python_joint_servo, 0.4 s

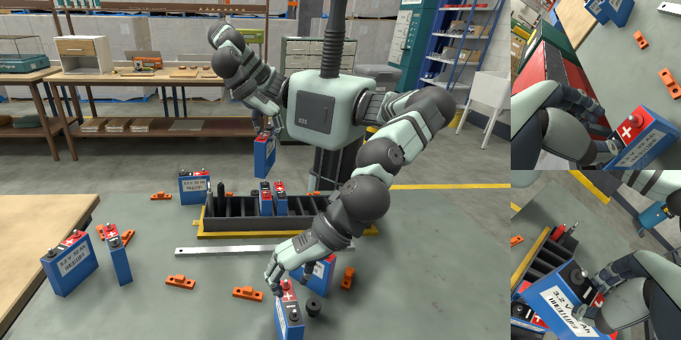R joints 133 13 65 83 33 -67 -99, 418 35 294, -7 -5 -100, -46 89 -1, 24, tips 14 21 104, 15 58 105, 4 57 105, -10 56 102. L joints 116 35 41 57 25 -40 -82, 659 299 155, 0 0 -100, -76 65 0, 33, tips 12 -17 105, 17 -62 106, 3 -62 105, -11 -63 102. Torso joints 786. Base. Camera 976 492 572, -66 -58 -47, -67 74 2
right.servo_j([2.314, 0.226, 1.138, 1.454, 0.568, -1.175, -1.727])
right.gripper.move(0.024)
right.move_thumb(0.014, 0.021, 0.104)
right.move_index(0.015, 0.058, 0.105)
right.move_middle(0.004, 0.057, 0.105)
right.move_ring(-0.010, 0.056, 0.102)
left.servo_j([2.028, 0.612, 0.707, 0.996, 0.442, -0.703, -1.428])
left.gripper.move(0.033)
left.move_thumb(0.012, -0.017, 0.105)
left.move_index(0.017, -0.062, 0.106)
left.move_middle(0.003, -0.062, 0.105)
left.move_ring(-0.011, -0.063, 0.102)
torso.move(0.786)
base.move(0.000, 0.000, 0.000)

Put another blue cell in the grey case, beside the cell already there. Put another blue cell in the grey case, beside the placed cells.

right.servo_j([2.305, 0.053, 1.216, 1.440, 0.494, -1.244, -1.733])
right.gripper.move(0.009)
right.move_thumb(0.014, 0.058, 0.087)
right.move_index(0.017, 0.034, 0.096)
right.move_middle(0.004, 0.047, 0.101)
right.move_ring(-0.010, 0.052, 0.101)
left.servo_j([2.017, 0.602, 0.706, 0.971, 0.437, -0.711, -1.427])
left.move_index(0.017, -0.063, 0.106)
left.move_ring(-0.011, -0.062, 0.102)
